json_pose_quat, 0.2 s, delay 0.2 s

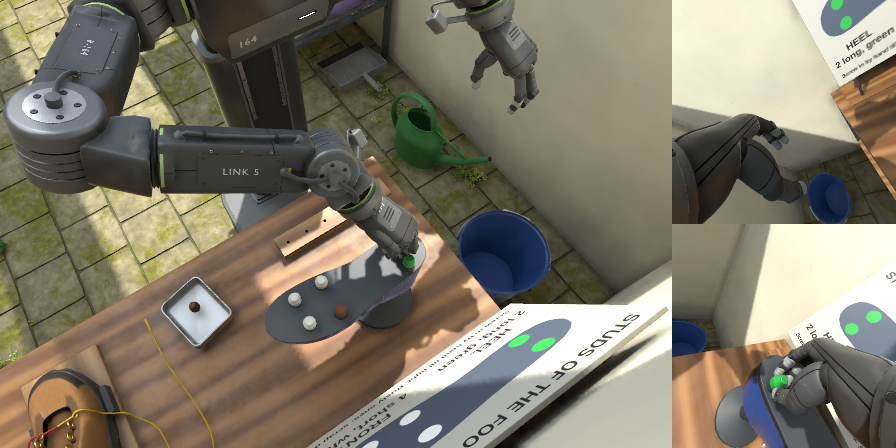R 539 -39 195, -2 -1 -100, 83 56 -2, 9, tips 11 30 103, 20 54 105, 4 49 104, -8 36 47, -18 35 43. L 450 206 286, 1 0 -100, -95 -32 0, 53, tips 13 -7 104, 20 -72 106, 5 -72 105, -8 -34 55, -18 -33 50. Base. Camera 762 -245 864, -39 20 -90, 52 86 -4
{"right": {"position": [0.539, -0.039, 0.195], "rotation": [0.005, -0.469, -0.883, 0.008], "gripper": 0.009, "thumb": [0.011, 0.030, 0.103], "index": [0.020, 0.054, 0.105], "middle": [0.004, 0.049, 0.104], "ring": [-0.008, 0.036, 0.047], "little": [-0.018, 0.035, 0.043]}, "left": {"position": [0.450, 0.206, 0.286], "rotation": [0.000, 0.813, -0.582, 0.004], "gripper": 0.053, "thumb": [0.013, -0.007, 0.104], "index": [0.020, -0.072, 0.106], "middle": [0.005, -0.072, 0.105], "ring": [-0.008, -0.034, 0.055], "little": [-0.018, -0.033, 0.050]}, "base": [0.000, 0.000, 0.000]}

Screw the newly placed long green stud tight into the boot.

{"right": {"position": [0.540, -0.037, 0.196], "rotation": [0.002, -0.839, -0.544, 0.001], "gripper": 0.000, "thumb": [0.017, 0.050, 0.095], "index": [0.018, 0.041, 0.101], "middle": [0.004, 0.044, 0.101], "ring": [-0.008, 0.035, 0.048]}, "left": {"position": [0.449, 0.206, 0.286], "ring": [-0.008, -0.035, 0.055], "little": [-0.018, -0.032, 0.049]}}
